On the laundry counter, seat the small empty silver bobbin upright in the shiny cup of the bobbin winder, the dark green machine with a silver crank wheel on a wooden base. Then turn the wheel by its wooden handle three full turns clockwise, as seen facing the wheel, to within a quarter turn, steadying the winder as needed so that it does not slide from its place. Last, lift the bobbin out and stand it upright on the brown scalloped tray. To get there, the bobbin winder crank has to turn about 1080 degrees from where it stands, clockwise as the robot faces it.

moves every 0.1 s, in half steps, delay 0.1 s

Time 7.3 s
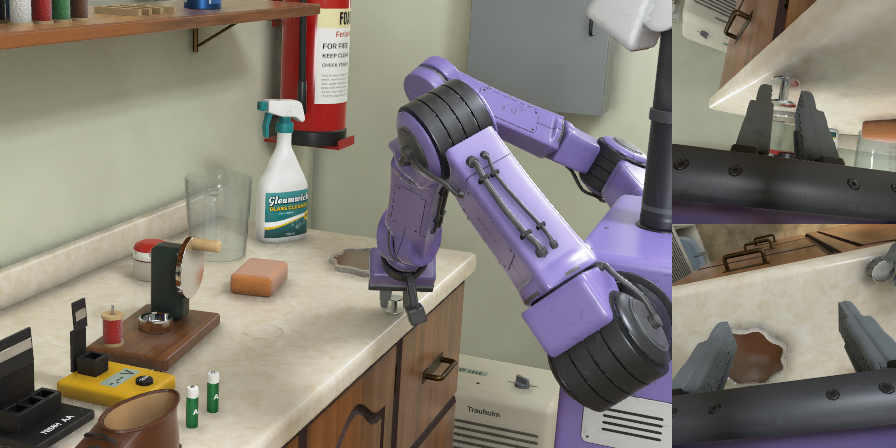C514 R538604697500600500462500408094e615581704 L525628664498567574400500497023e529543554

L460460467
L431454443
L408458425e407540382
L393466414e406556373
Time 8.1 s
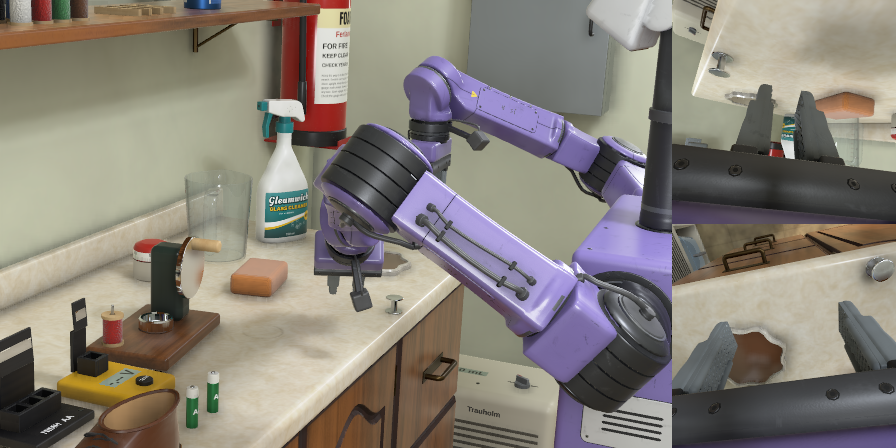C514 R538604697500600500462500408094e615581704 L501617644498567574400500497023e507556521

L382486409e472566405
L382486412e482562415
L381488415
L379490418
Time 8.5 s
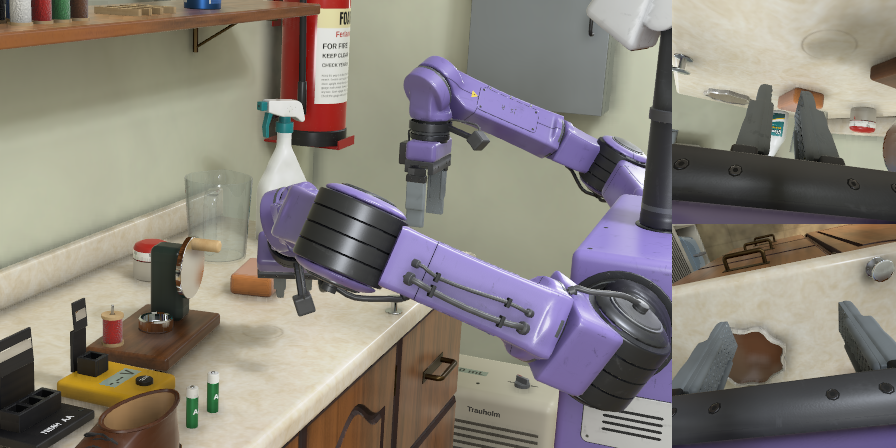C514 R538604697500600500462500408094e615581704 L482615630498567574400500497023e503567507

L374492425
L369496435
L365500453
L361506473501500502500
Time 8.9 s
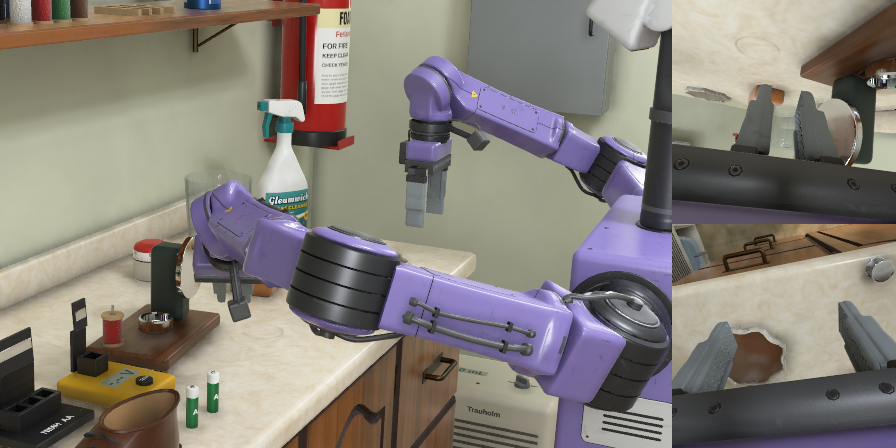C514 R538604697500600500462500408094e615581704 L461614618498567574400500498023e501574504

R500500500 L371510490
L389512502
L420510507500500500500
hold
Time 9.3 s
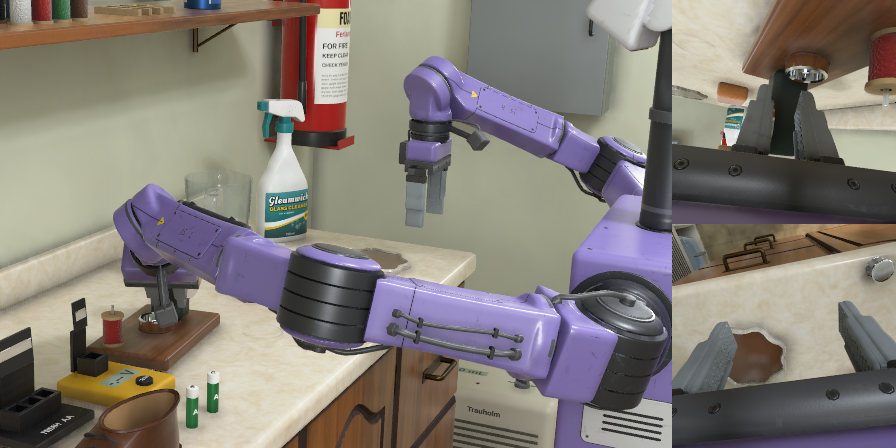C514 R538604697500600500462500408094e615581704 L441615616499567574400500498023e499579514

hold
hold
hold
hold
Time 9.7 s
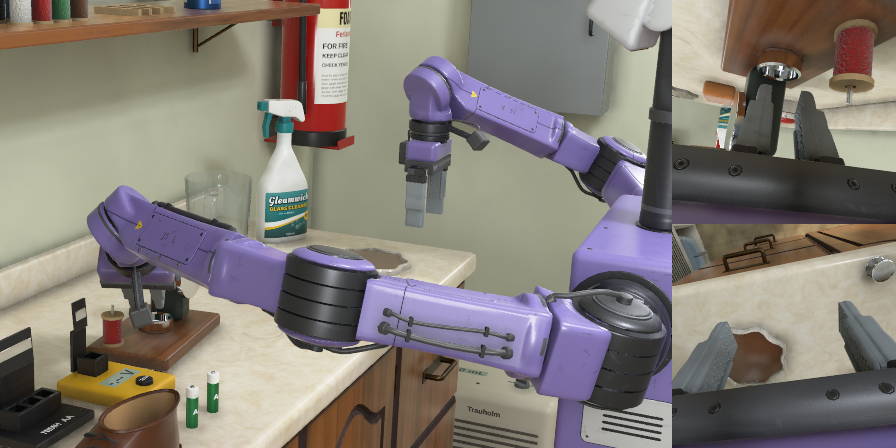C514 R538604697500600500462500408094e615581704 L437616616499567574400500498023e498580517

L522506497500500500527e502502474
L546510492e504498451
L583516493e510490427
L610516501e514478426
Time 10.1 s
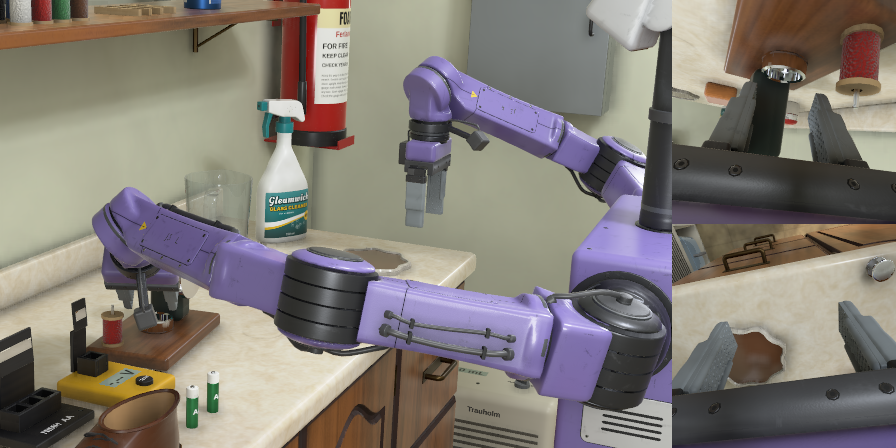C514 R537604697500600500462500408094e615581704 L441617616499567574400500498050e499579511

L629512517500500500500e515474441
L635508535
L633500553500500500500
L630496563
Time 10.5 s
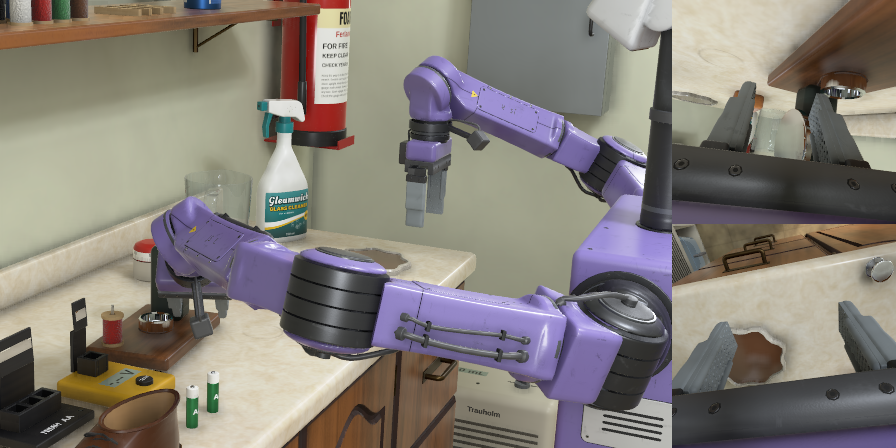C514 R538604697500600500462500408094e615581704 L461619619498567574400500497050e501574504

L627492570
L625492574
L623490578e516436562
L621490579e522434570
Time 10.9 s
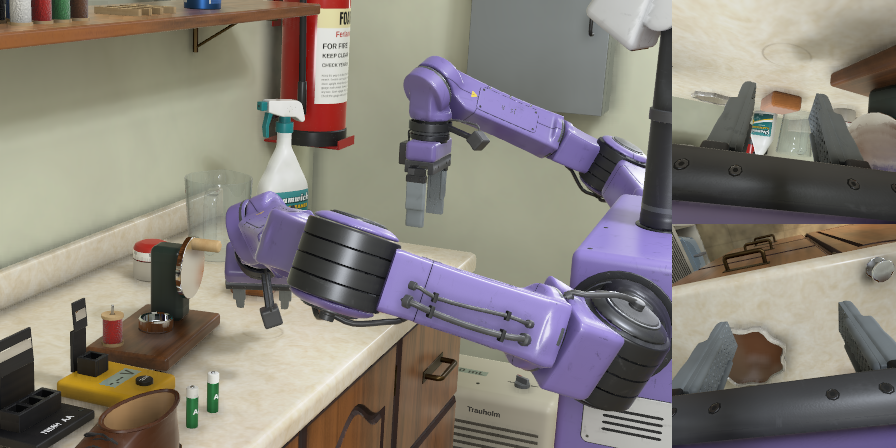C514 R538604697500600500462500408094e615581704 L481617630498567574400500497050e503564511

L620492580e530430581
L618496581e542426591
L618498581e553426600
L618502581e565428606
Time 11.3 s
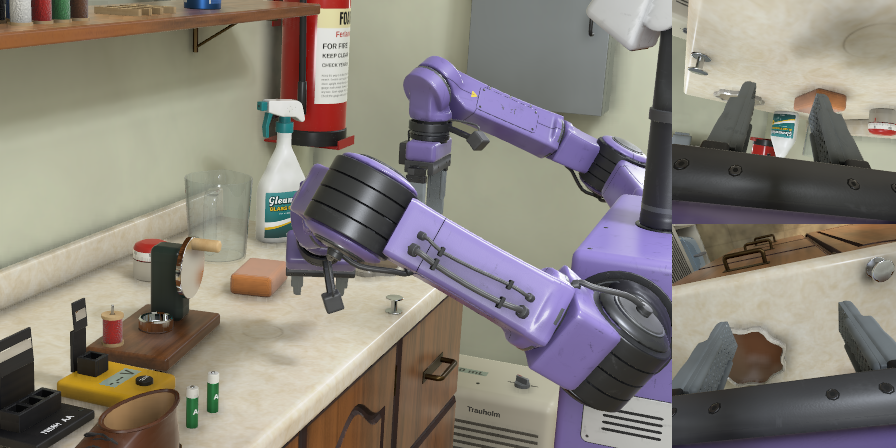C514 R538604697500600500462500408094e615581704 L503616645498567574400500497050e509553525

L615506581e576434608
L607508579e580444607
L588512570e574462595
L566512556e558478576
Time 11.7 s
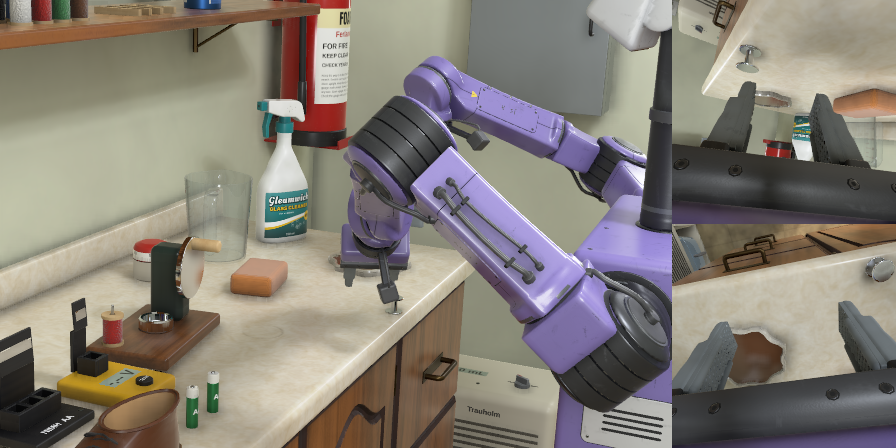C514 R538604697500600500462500408094e615581704 L518617656498567574400500498050e521543542

L538510537e536490548
Le519496523
L505502507
hold
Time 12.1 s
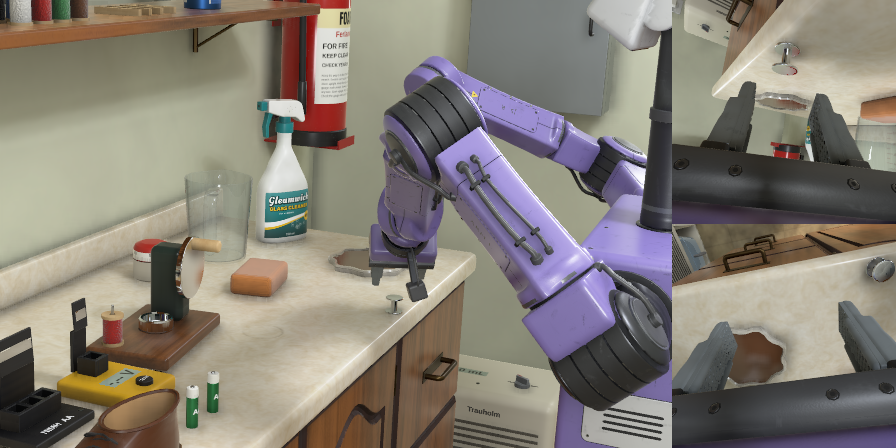C514 R538604697500600500462500408094e615581704 L525619662498567574400500498050e526542548

hold
hold
L501518512
L502538523
L500554534
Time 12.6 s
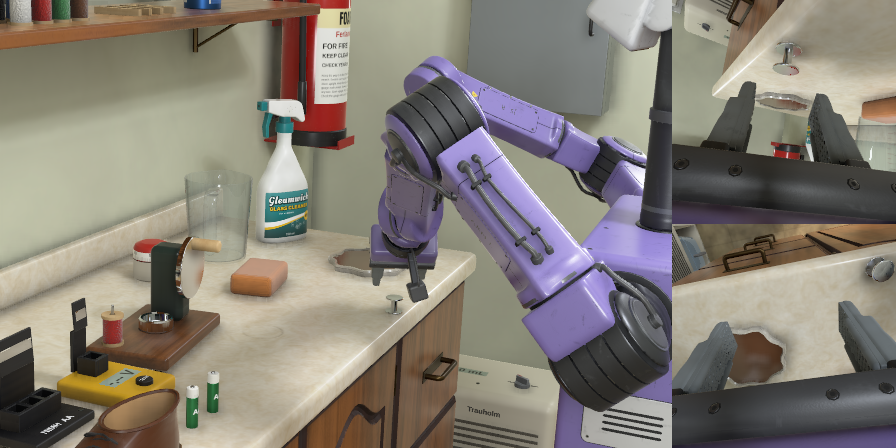C514 R538604697500600500462500408094e615581704 L525620663498567574400500498050e526543550

L499554537500498500500
L500540527
hold
hold
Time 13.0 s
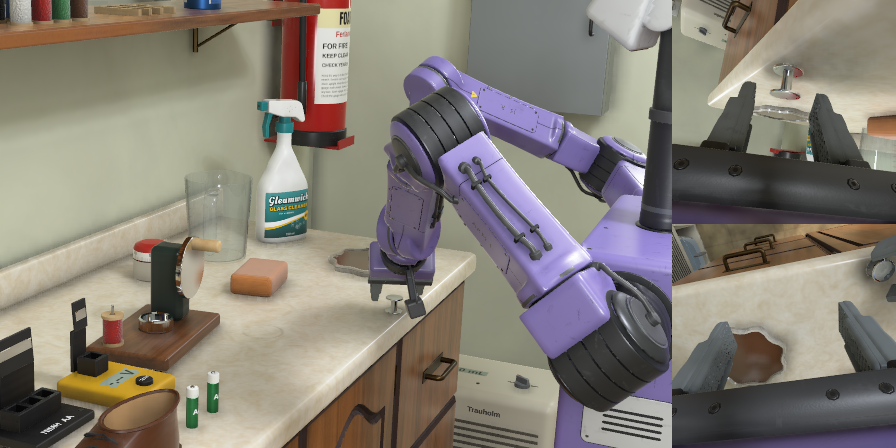C514 R538604697500600500462500408094e615581704 L525628669498567574400500497050e529546557

L500500500
hold
hold
L500500500500500500473
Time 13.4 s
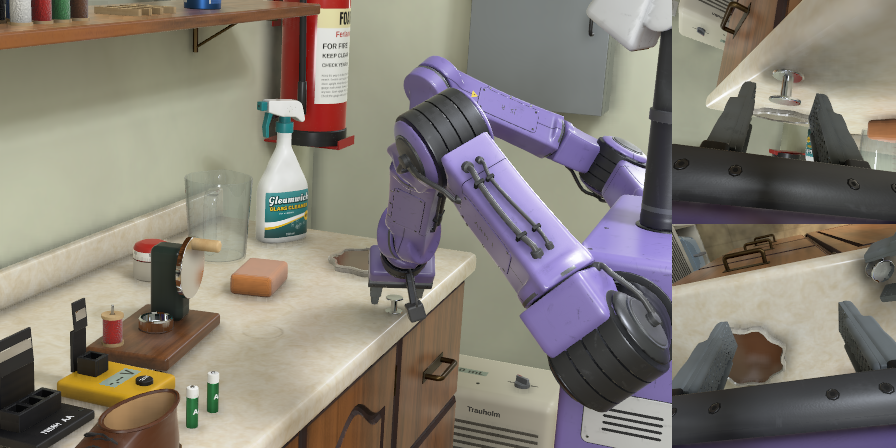C514 R538604697500600500462500408094e615581704 L525628669498567574400500497046e529546558

hold
hold
hold
L495490496
L488474489e469504470
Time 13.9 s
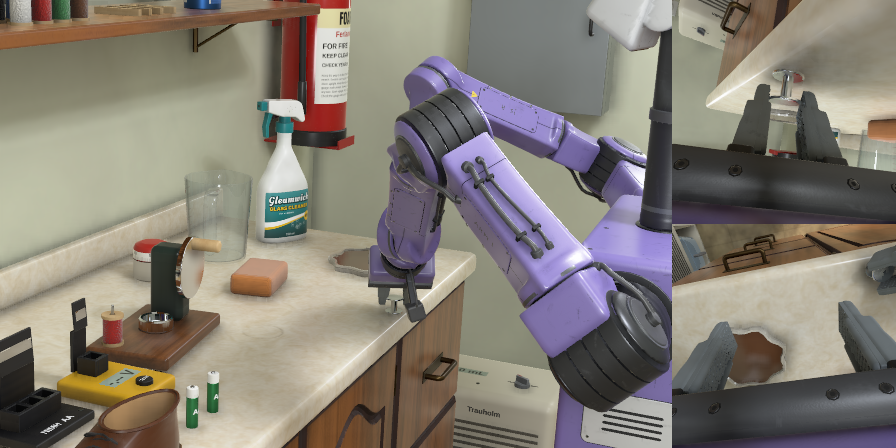C514 R538604697500600500462500408094e615581704 L525628669498567574400500497027e529546557

L468460471e447508445
L443458450e429516420
L420466431e418526401
L404478418e417538392
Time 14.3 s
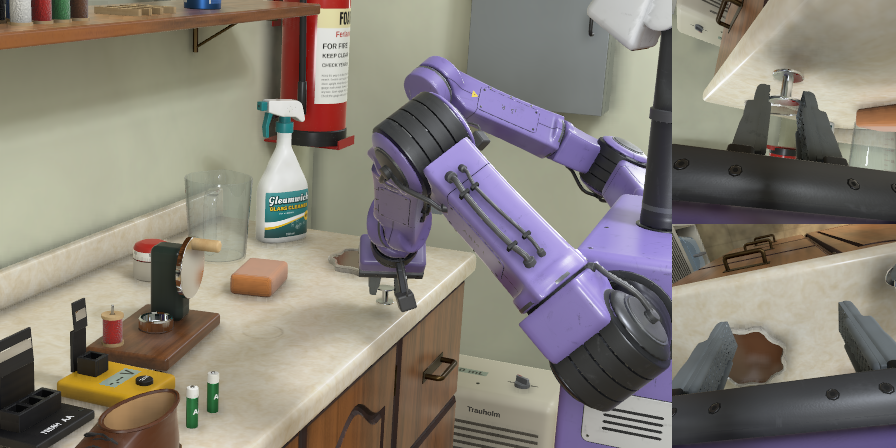C514 R538604697500600500462500408094e615581704 L518622663497567574400500497027e520548547

L398486413e421548387
L396492411e431556387
L395494410e442560389
L396494411
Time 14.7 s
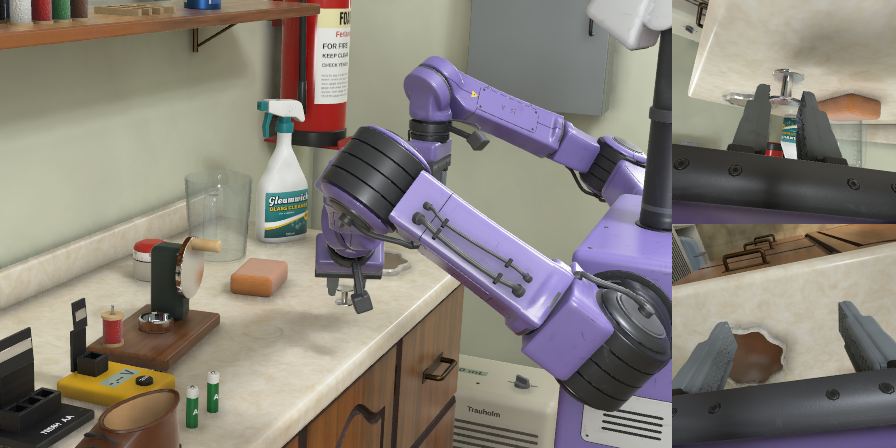C514 R538604697500600500462500408094e615581704 L501620649498567574400500497027e508556529

L394494411
L395490413
L394490411500502500500
L395486410
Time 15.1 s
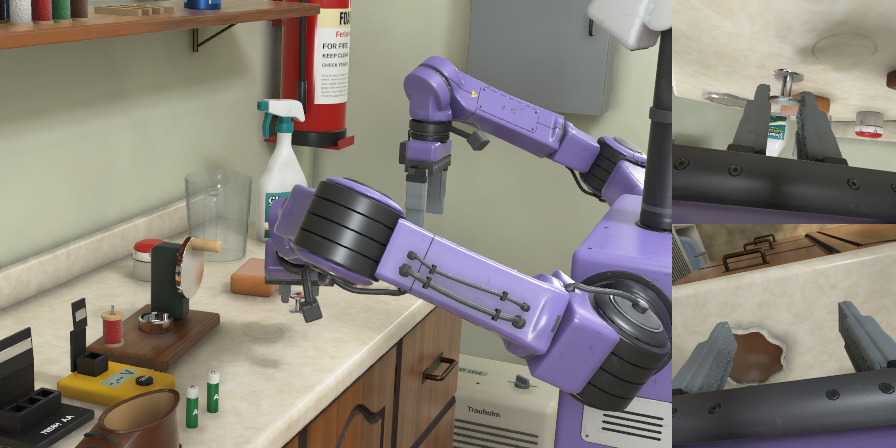C514 R538604697500600500462500408094e615581704 L484619634498567574400500497027e503565513

L395484413
L394482415
L390484426e495542465
L380488440e490544490
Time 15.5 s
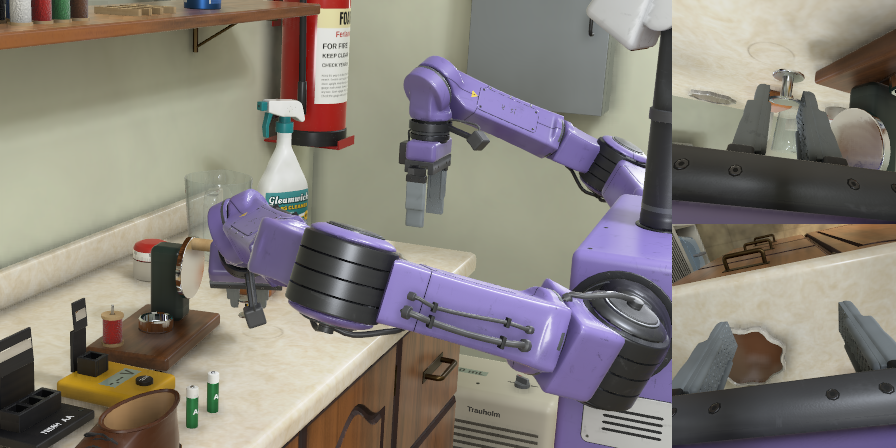C514 R538604697500600500462500408094e615581704 L467616621498567574400500498027e502572503

L374494459
L369500477
L379502492
L396504502
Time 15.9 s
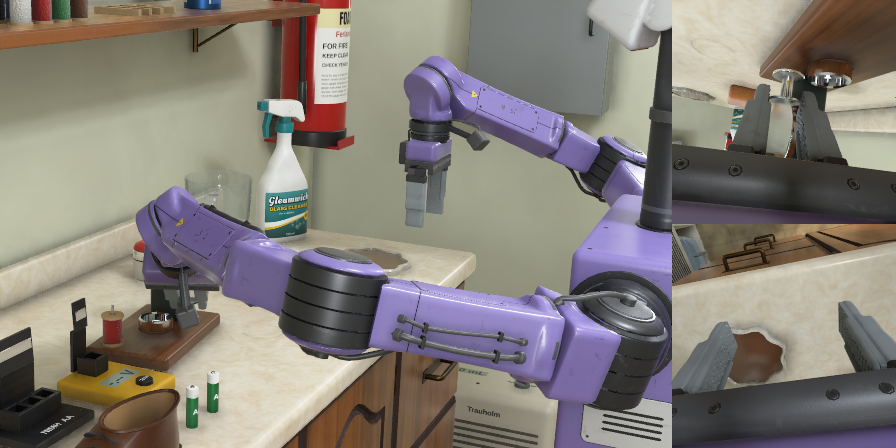C514 R538604697500600500462500408094e615581704 L447615615499567574400501498027e499578509

L426502506
hold
hold
L497500502
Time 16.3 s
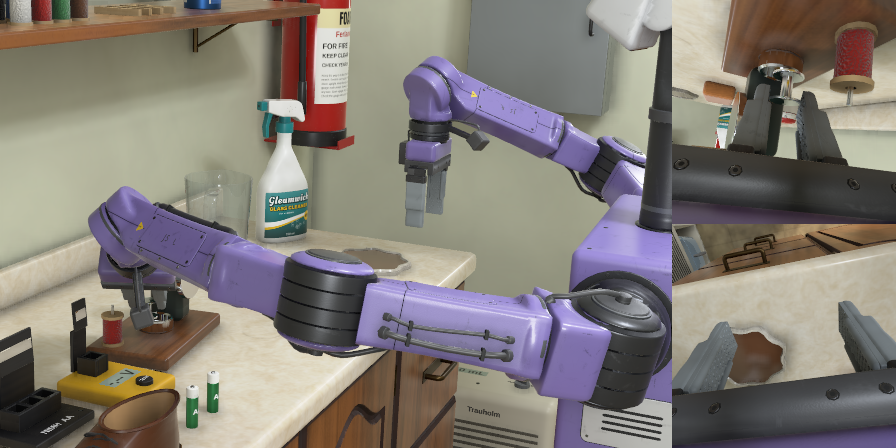C514 R538604697500600500462500408094e615581704 L437616616499567574400500498027e498581516

hold
hold
L501506516
L505510531
L507512541
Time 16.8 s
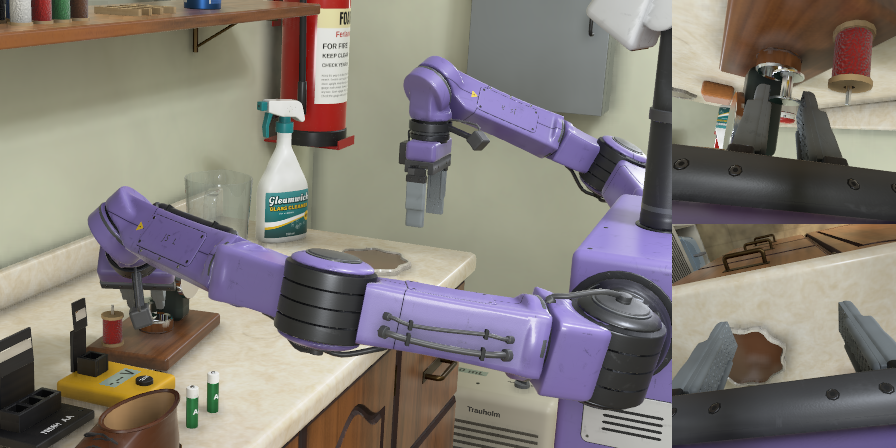C514 R538604697500600500462500408094e615581704 L437616617498567574400500498027e498581518

L507512541
L506510533
L504510524
L502512513
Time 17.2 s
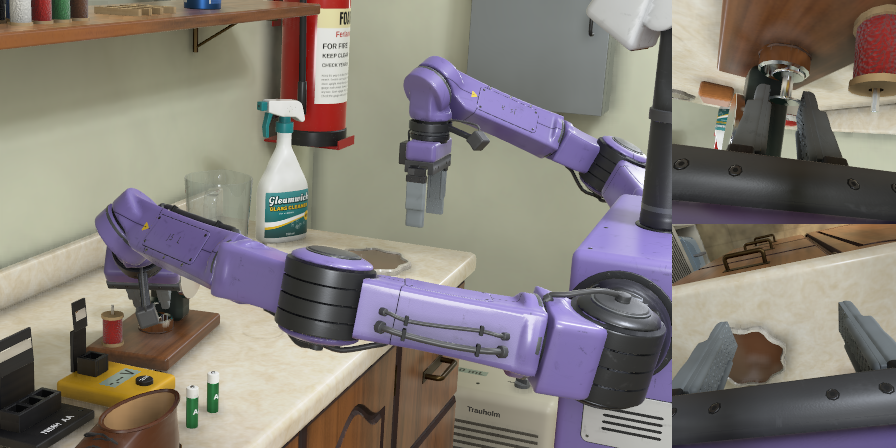C514 R538604697500600500462500408094e615581704 L438618623498567574400500498027e498582523

L502516506
L501518502
L500516500
L500510500
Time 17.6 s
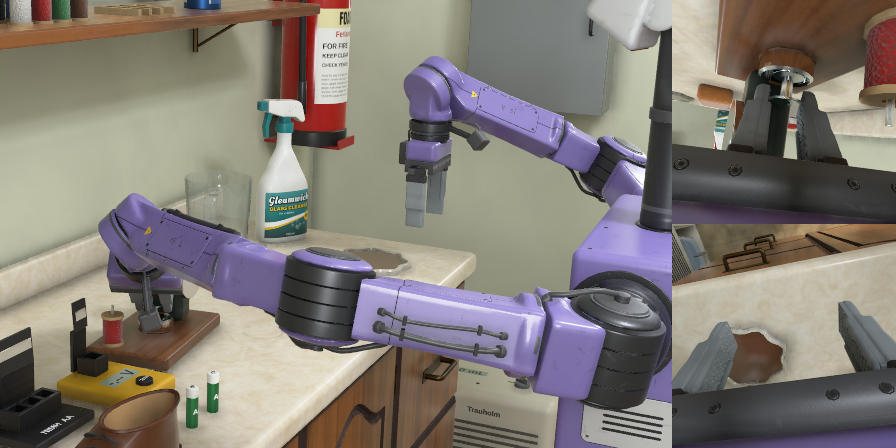C514 R538604697500600500462500408094e615581704 L439621625498567574400500498027e498583523

hold
L500502500
hold
hold
L500500500500500500510
